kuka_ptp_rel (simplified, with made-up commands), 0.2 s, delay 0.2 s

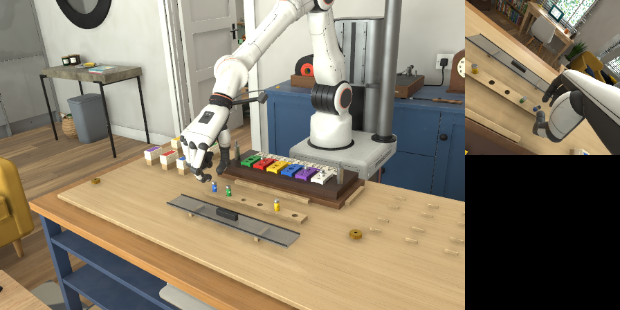R joints 10 9 112 8 27 -29, 650 -61 898, -1 -1 -100, 100 0 -1, 13, tips 24 42 155, 25 91 156, 9 61 105, -14 57 94, -30 56 85. Torso joints 407. Base. Camera 1372 619 1358, -71 -60 -37, -62 78 -7

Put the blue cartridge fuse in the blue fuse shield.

PTP_REL {A1 -0.29, A2 1.34, A3 0.13, A4 0.95, A5 -1.73, A6 0.07}
GRIP(13.4)
